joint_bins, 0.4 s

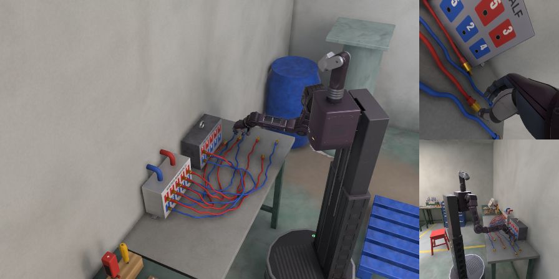R joints -8 23 26 92 0 -57 12, 358 -503 49, -12 -27 -95, 83 -56 6, 22, tips 13 22 105, 20 57 106, 5 57 105, -8 34 56, -18 33 50. Torso joints 815. Base. Camera 683 1366 1508, -6 -78 -62, -99 10 -3

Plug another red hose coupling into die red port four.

134 123 124 117 114 135 132 71 128 128 128 128 128 128 128 128 128 128 128 128 128 128 128 128 128 128 128
